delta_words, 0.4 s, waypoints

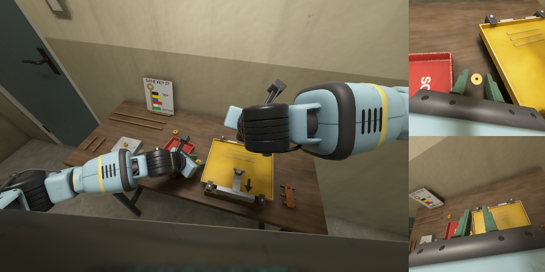R 109 320 338, 6 65 76, 95 19 -23, 26. L -25 552 352, 50 71 50, 70 1 -72, 37. Base. Camera 1421, 0 75 66, 100 0 0

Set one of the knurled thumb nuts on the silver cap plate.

R right 0 L near 1 tipaway 0 close 37
